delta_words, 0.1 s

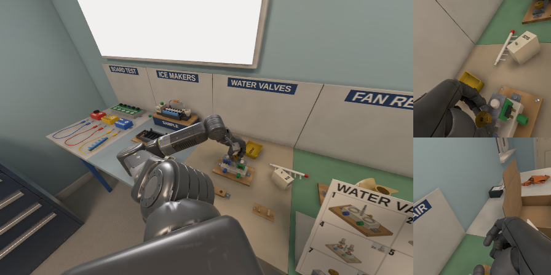R 552 245 147, 27 57 77, 94 0 -33, 19, tips 17 23 106, 17 71 108, 6 43 74, -10 40 66, -21 39 59. L 116 476 448, -1 100 0, -88 -1 -48, 17, tips 18 -32 123, 23 -63 125, 6 -66 124, -10 -40 63, -21 -39 57. Base. Head 72 38. Camera 579, -2 62 79, 100 4 0

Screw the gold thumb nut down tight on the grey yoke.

R right 0 open 1t500500500m500500500r500500500l501500499 L up 1 away 2 cw 27 tipright 1 close 15t503462480i497521492m500521491r500500498l501499498 B500500500 E500500
